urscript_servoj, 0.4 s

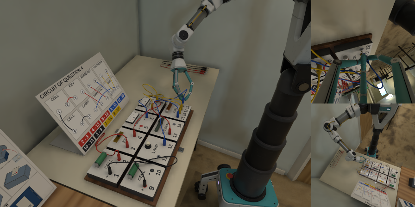R joints 68 58 -103 106 118 -42 -108, 416 -125 85, -15 69 -71, -59 52 62, 16, tips 0 3 196, 17 12 198, 19 -10 178. Torso joints 518. Base. Camera 444 753 711, 9 -79 -60, -99 -12 0
servoj([1.1803, 1.0128, -1.8030, 1.8431, 2.0666, -0.7314, -1.8891])
rq_move(231)
set_thumb([0.000, 0.003, 0.196])
set_index([0.017, 0.012, 0.198])
set_middle([0.019, -0.010, 0.178])
set_torso([0.518])
set_base([0.000, 0.000, 0.0000])

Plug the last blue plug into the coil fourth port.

servoj([1.1737, 0.9796, -1.7944, 1.7906, 2.0962, -0.7838, -1.8779])
rq_move(254)
set_thumb([0.000, 0.011, 0.192])
set_index([0.001, 0.001, 0.192])
set_middle([0.018, -0.011, 0.178])
